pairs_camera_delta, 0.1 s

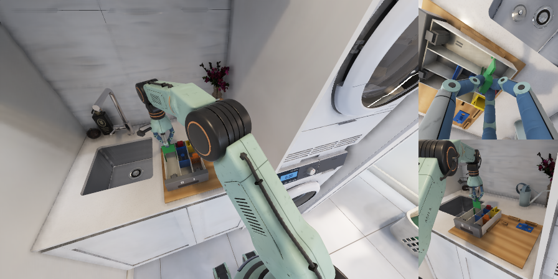R -202 16 664, 3 74 67, -32 -63 71, 6, tips 0 -15 146, 6 7 143, -6 7 143. Base. Head -18 43. Camera 609, 0 -73 -69

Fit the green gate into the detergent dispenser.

position x=+1 y=+4 z=+3 rotation rx=-0.2 ry=+0.0 rz=+0.0 grip=-3 thumb thumb_x=+0 thumb_y=+21 thumb_z=-12 index index_x=-15 index_y=-14 index_z=-13 middle middle_x=+16 middle_y=-13 middle_z=-13 | head pan=+0.1 tilt=+0.0
